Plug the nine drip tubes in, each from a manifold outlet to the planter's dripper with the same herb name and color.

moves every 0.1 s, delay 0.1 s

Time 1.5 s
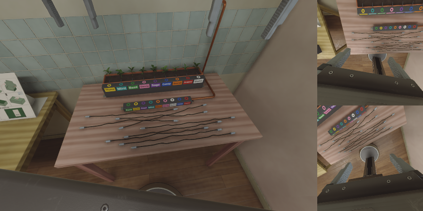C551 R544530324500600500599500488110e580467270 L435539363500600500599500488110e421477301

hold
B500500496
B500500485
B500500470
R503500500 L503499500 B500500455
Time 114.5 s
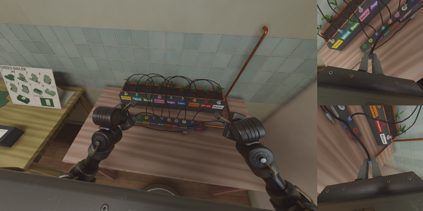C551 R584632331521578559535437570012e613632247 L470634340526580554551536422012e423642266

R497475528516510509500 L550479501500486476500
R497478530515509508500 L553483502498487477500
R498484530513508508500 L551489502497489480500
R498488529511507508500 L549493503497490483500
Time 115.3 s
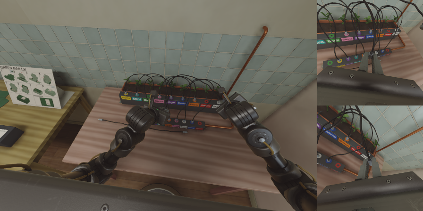C551 R582617355523556580564430531012e618623262 L512623342545562564584494446012e438641276

R499506533507503509500 L554513508495494491500
R499510536507502511500 L558519509495495492500
R497515535506501513500e496499508 L560525507496497494500
R500517533505499514500e486511501 L555528509498499497500
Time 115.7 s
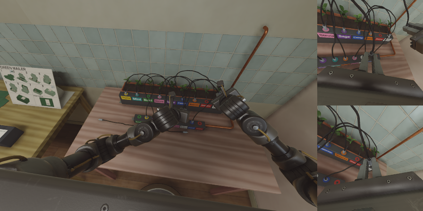C551 R581619369520550584574436520012e623615270 L536628345548560564587478456012e442630296

R498525530504496518500 L551534509500501499500
R499529527502494521500 L546538511504504502500
R499533522500492523500 L537542511509507504500
R499535515498490525500 L527542510512510505500
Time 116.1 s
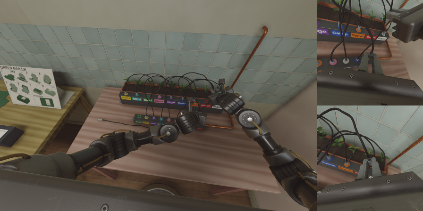C551 R581629383504548587587456521012e615621270 L558642350550559564586477454012e457626298

R499531508497490524500 L516538508514512505500
R499524502496491521500 L507530505513511505500
R499518499496493516500 L501522504511509504500
R500513498497495512500 L498516503508507503500
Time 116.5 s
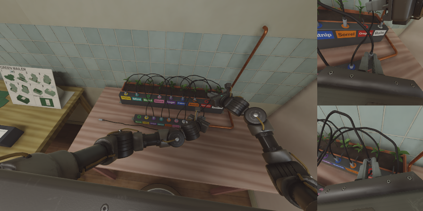C551 R580642387475548584593489535012e613623269 L567658353556550566579493439012e461624299

R500510499 L498512502505504502500
R500508500 L499509501
hold
L499502499500500500500
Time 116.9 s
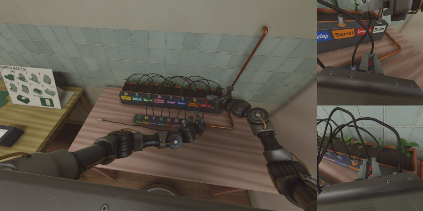C551 R581647387466548581592500539012e613623269 L567663354559547566574500433012e461624299

R500500499500500500500
L499500500
R500500500
hold
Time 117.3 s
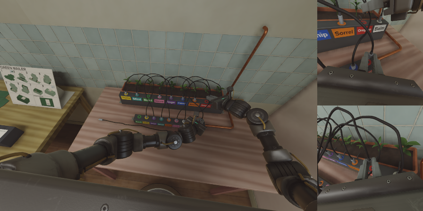C551 R581647387466548581592500539012e613623269 L567664354559547566574500433012e461625299

R500503500 L500503500
R500509499501500501500 L500510500
R499512499 L500513500
R500510500 L500511500
R500508500 L500508500
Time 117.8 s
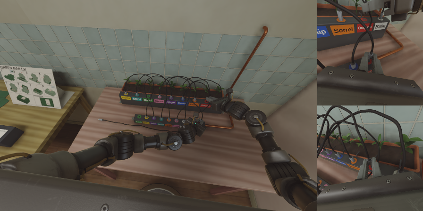C551 R581650387465547581592500539012e612624268 L567667354559547566575500433012e462625298

R500507500 L500507500
R499506500499500500500 L500506500499501501500
R500508500498500499500 L500506500
R500511500 L499508500499500502500
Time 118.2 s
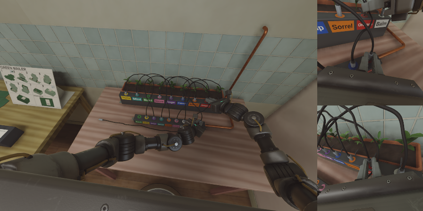C551 R581653387465546582592500539012e612625268 L567670354559547566574500433012e463625297

R501513500497500500500 L499511501
R501516501496500499500 L499513502498499502500
R501518501 L498514503497500503500
R501520501495500499500 L498516503
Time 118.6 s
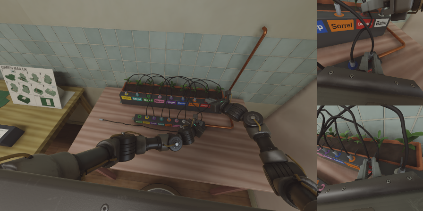C551 R581654388465546582592500539012e612625270 L568671355559546566574500433012e465626298

R502523501 L498517503
R502524501 L498519503497499504500
R502526501494500499500 L498520504
R502525501 L498518504
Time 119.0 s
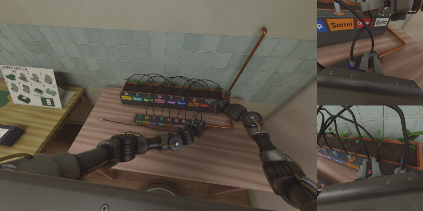C551 R582655389465546582592500539012e612625271 L568672356559547566574500433012e466626298

R502525501493500498500 L498519504
L498519504497500505500
hold
hold
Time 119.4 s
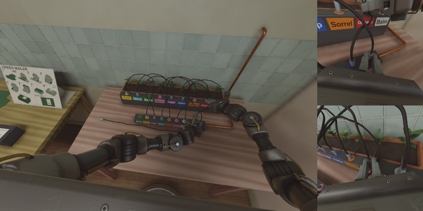C551 R582655390465546581592500539012e612625272 L568672356559546566574501433012e466626298

R502519501495500499500 L498515503497500503500e499499502
R501513501497500499500 L499510502498500502500
R501507500498500500500 L499505501499500502500
R500501500500500500500 L500501500500500501500
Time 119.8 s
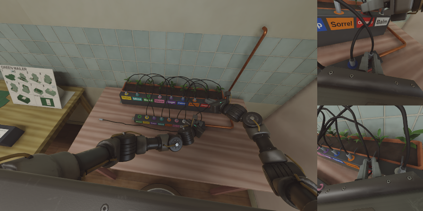C551 R581655388465546582592500539012e611625270 L568672355559546566574500433012e465625298

R500499500 L500499500500500500500
R500498500 L500498500
R500498500501500500500
hold
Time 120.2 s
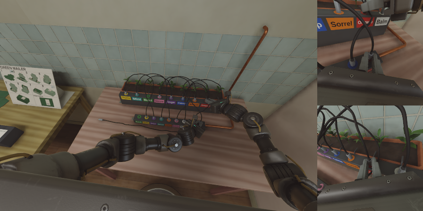C551 R581655387465546581592500539012e611625268 L567672354559547566574500433012e463626296

hold
L500499499500500500500
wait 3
R500498500501500500518 L500499499500500500514
hold
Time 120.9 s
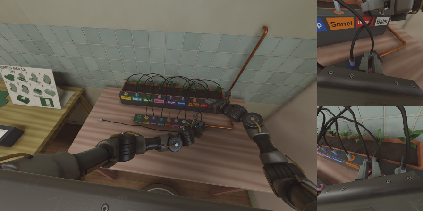C551 R581655387465546582592500539012e611625267 L567672354559547566574500433012e463625296

hold
L498502500
R499501499
R500494498501502498500 L498494498502501502500
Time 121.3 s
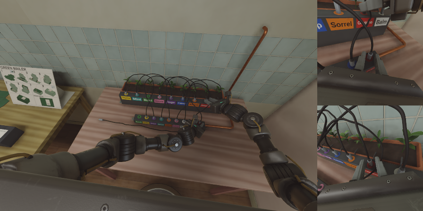C551 R581654387465545582592500539030e611625268 L567672354559547566574500433026e463625297

R501485495502505495500 L497484494505503505500
R502473490504508491500 L492471489507506509500
R501463487506510487500 L485463486508508514500
R499457483506511484500 L474458486509510519500e470483530
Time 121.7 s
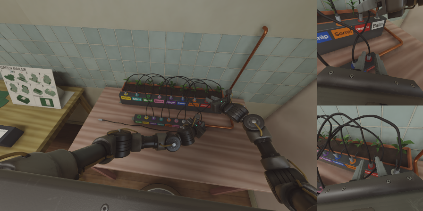C551 R581646384477544587594489531030e612627264 L564663350558548566569513429026e459625300

R497454481506510483500 L465456487510510522500
R495458480505507483500 L455460490510509523500
R492464479503504483500 L449468492509508524500
R490472479502501484500 L444475496507506523500
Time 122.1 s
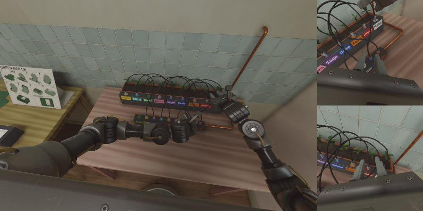C551 R580627376498540592592464517030e612629259 L548645345550557565550543425026e445617312

R488478480501498484500 L439480499506505522500
R486484481499496485500 L436486502505503521500
R485488482498494486500 L435491504504502521500
R485493483497493486500 L435497506502501520500
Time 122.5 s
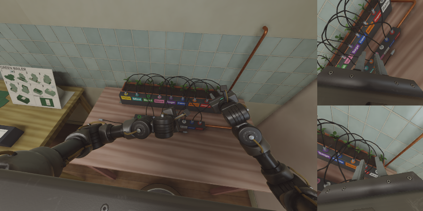C551 R574618367504540592580444521030e613628259 L522637344535565567527562426026e430623306

R485498484497493486500 L435500507501500518500
R484501484496492487500 L435503508501500517500
R483505484495491487500 L433506510500499517500
R483508485495491487500 L434508510499498516500
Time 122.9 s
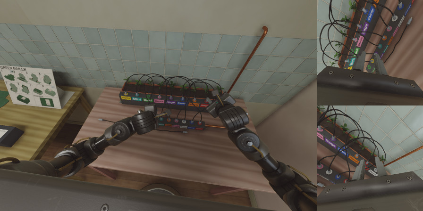C551 R568617360502544590564430533030e615626260 L494638347518571568509567427026e420633289

R483510486495491487500e511487512 L435510510498498516500
R482513486494490486500e507490511 L435512511497498515500
R483516486493490486500e497500504 L436514512496497515500
R482518487492490486500e487510499 L437516511495497514500
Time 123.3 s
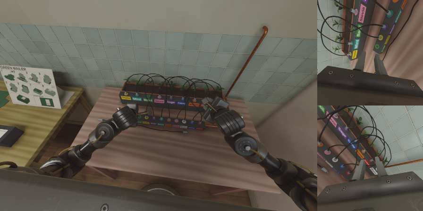C551 R561622353499551586543423547030e619622263 L467642351501576565496565424026e409635279

R481521487491490486500e483512499 L436517512494497514500
R482524487490491486500e482512501 L438519512493497513500
R483528487488491485500e481511502 L439521512492496513500
R484532488487491484500 L440524512489496513500
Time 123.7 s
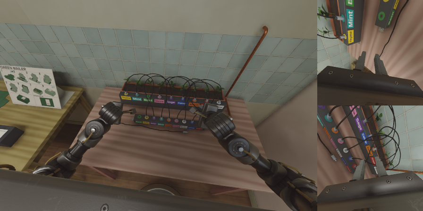C551 R553632348499563578518424562030e613626264 L440649356483580557487556418026e402635272

R483536489485491484500 L440525512487496513500
R485540491482492484500 L445527511485496512500
R486543491480493483500 L449527510483496512500
R488544492479495483500 L457526508482496510500
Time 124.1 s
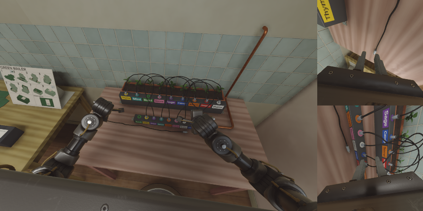C551 R546648343508579561492440579030e601631265 L415661361465585538483535408026e401634272

R491543494478497485500 L467524507482497508500
R494539496478499487500 L477521504482498506500
R497534497480501489500 L485517502484498504500
R499526498484501491500 L492513501487498502500
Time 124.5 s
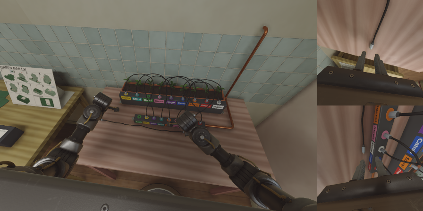C551 R543666341525591534478472593030e586635269 L402671363454588513484506401026e403632281

R499519499488501494500 L496509500490499502500
R500513500491501496500 L498506499493500501500
R500509499494501497500 L500503500496500500500
R500505499 L500501500498500500500
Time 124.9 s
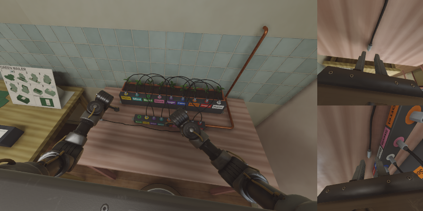C551 R543674341533593517478490597030e576634273 L400674363453588500486493401026e407630288

hold
R500500500500500500500 L500500499
hold
hold
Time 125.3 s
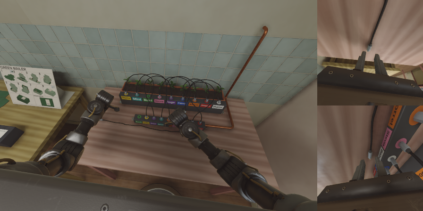C551 R542675341534593516478492597030e575634274 L400675363453588499486491401026e407629288

R500502501498498496500 L500502501500501500500
R500505502496496491500 L501505501500503500500
R500506502496496491500 L501508501500504500500
R500506501497498494500 L500508501500503500500
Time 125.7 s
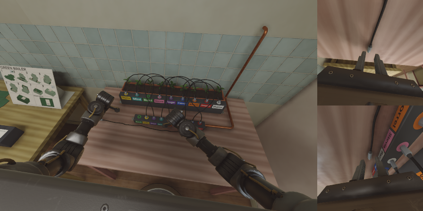C551 R542677341541590514474497597030e573633277 L401676364453588501483492402026e407630288

R500507500499499497500 L500508501500502500500
R500510499 L501510500
R500510499500500500500 L501510500
R499508500 L501508500
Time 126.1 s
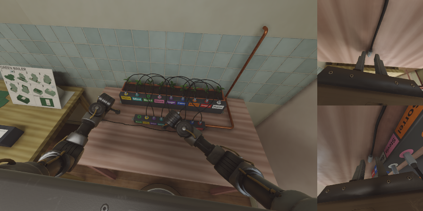C551 R542680341545588513473500596030e572632278 L401680364453588502480491402026e407630288

R499505500 L500505500
R500503500 L499503500
R500502499 L500502500
R500501500
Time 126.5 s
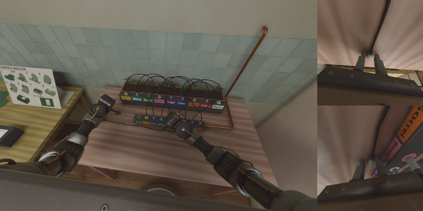C551 R542682341545588513473500596030e571632278 L401682364453588502480492402026e407630288

hold
L500502500500500500475
hold
hold
hold
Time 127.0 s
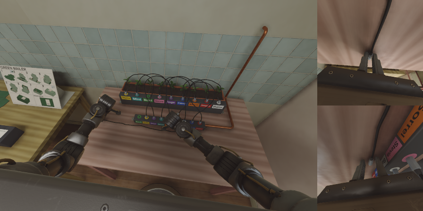C551 R542682341545588513473500596029e571632278 L401682364452588502481492402012e407630288

R500501500500500500471
hold
L499501499499500500500
hold
hold
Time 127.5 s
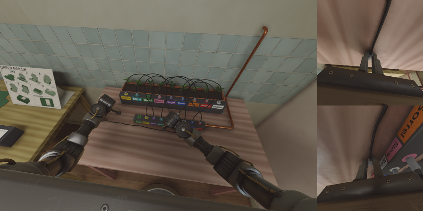C551 R542682341545588513473500596013e571632278 L401682364452588502480492402012e407630288

hold
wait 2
R500495498502502504500 L500497497501500500500
R499488496503505508500 L501492495504500500500
R499481494505508512500 L502485493507499500500
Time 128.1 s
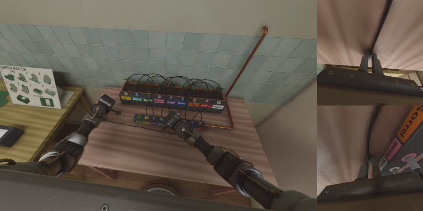C551 R542682341543589513474498596012e572633277 L401682363453588502480492402012e407630287

R498475493507511516500 L504480492509498499500
R498470492509513519500 L505478490510498498500
R496467492510515521500e504510478 L506476490511497497500
R495466493510515522500e500510479 L507474490512497497500
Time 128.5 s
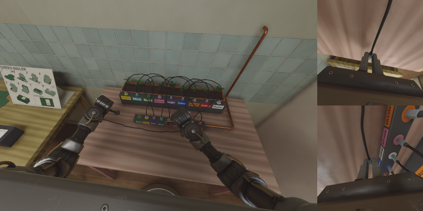C551 R541671338524596517491485598012e575637269 L402674360454588513482505402012e403632280

R494465495510515521500 L508474490512496496500
R493465496510516521500 L508474490511496495500
R492465497510517521500 L509474491511495494500e494502486
R491465498510517521500 L511474491512494492500e496502488
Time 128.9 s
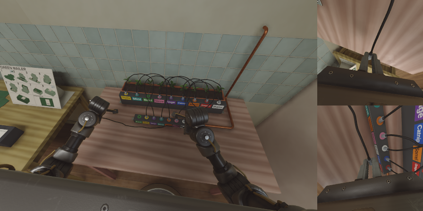C551 R539656336497596529521472594012e573640260 L406663356458587526488523403012e400634272

R489464500510517520500 L513474491512493491500
R488464503510517519500 L514474491511492490500
R486463505511518519500 L516472492511491488500
R484464508511518518500 L519473493512490485500
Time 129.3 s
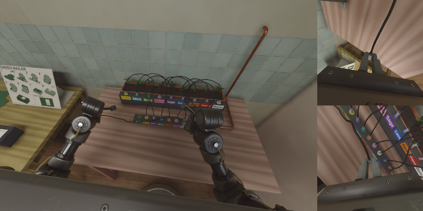C551 R534640336479586546553470580012e568642256 L411651352466586538503541409012e399635267

R483465511510518517500 L521474494512488483500
R483470513508516514500 L520478496510488484500
R483475515507514511500 L519482498509489485500
R483480515506511508500 L518485499508490485500
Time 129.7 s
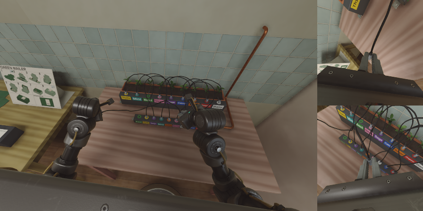C551 R527625340474572564578476558012e570641260 L419640350479585548528552419012e406638266

R484483515505510506500 L517487500507490485500
R483484517505510505500 L519488500507489484500
R482486519504509505500 L520489501507488484500
R479488523503509504500 L522491502507487482500
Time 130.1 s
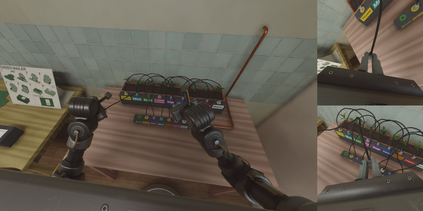C551 R520617347480564574589480542012e580633274 L427634349491583555553551432012e413641265

R476489527504510502500 L525492503507486479500
R475491530504509500500 L527495505508485478500
R475494533503507498500 L528497506508484478500
R473499535502506497500 L529500507507484478500
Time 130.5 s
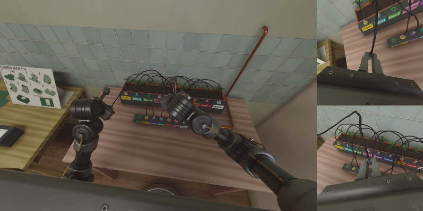C551 R510613358489559580594481528012e581618294 L438630351502577564579538451012e422643263

R472503537502504496500 L529504508507484478500
R472507538502502496500 L529508509507486480500
R474511536501500496500 L527510510507488483500
R479512530501498496500 L523510509506492486500e466494500
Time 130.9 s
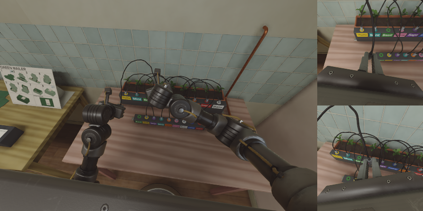C551 R498614374497557582595475520012e570607305 L450632354509568573596514475012e427644258

R484511523 L519509507505496489500e443483517
R489510517500497499500 L517508505503498492500e421465539
R491510514500497499500 L511510503502499495500e424453550
R487519521501494501500 L514521505503502494500e466476522
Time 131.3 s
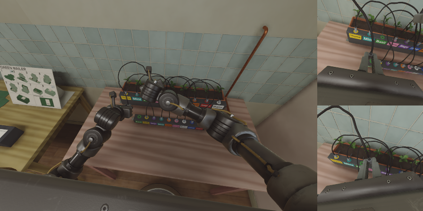C551 R491619385497556583593471523012e562604308 L458635359513561579599499485012e400635268

R482531530501489504500 L519533510506506493500e495499494
R483539529501485509500 L519536513508513495500
R487540522500484514500 L513536512508520499500
R492536514500485516500 L507535509507523501500
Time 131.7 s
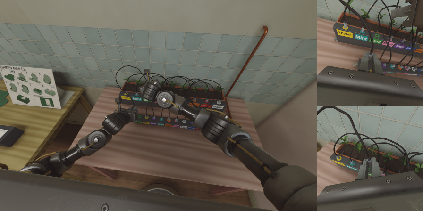C551 R484630396482555582590476535012e557605306 L466647363525553581597492476012e391630271

R496529507499488515500 L502528506505523503500
R500520502499491512500 L499519503504519504500
R502513500499494510500 L499513502503515503500
R501510499500496506500 L499510501501509502500
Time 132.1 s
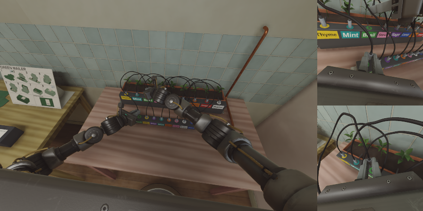C551 R482643399457549576586495551012e559610302 L468659365548547574584498446012e384624273

R500508499 L498508501
R500505500 L499506500
R500502500
hold
